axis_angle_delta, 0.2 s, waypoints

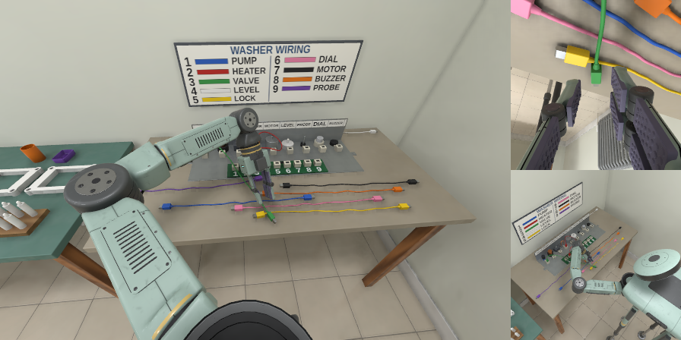R 643 -71 73, -42 -23 -88, 48 -88 0, 29. Base. Head -5 42. Camera 239 -7 553, 74 -6 -67, -9 -100 0

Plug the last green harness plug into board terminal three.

position: -0.1 -0.1 -0.1; rotation: -0.09 -1.00 0.00 0.5; gripper: 2.5
base: 0.0 0.0 0.0
head: -0.1 0.0
